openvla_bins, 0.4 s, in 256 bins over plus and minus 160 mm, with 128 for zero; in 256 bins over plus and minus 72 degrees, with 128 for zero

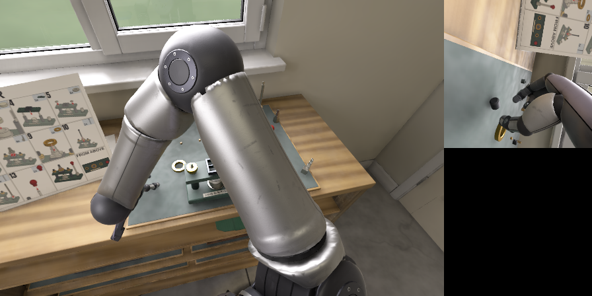R -196 90 574, 44 15 88, -73 -51 45, 16, tips 13 19 105, 13 59 105, 5 36 62, -8 34 55. Base. Head -42 48. Camera 1338, 0 -67 -74

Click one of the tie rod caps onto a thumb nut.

128 128 128 128 128 127 51 128 128 128 128 128 128 128 128 128 128 128 128 128 128 128 128 128
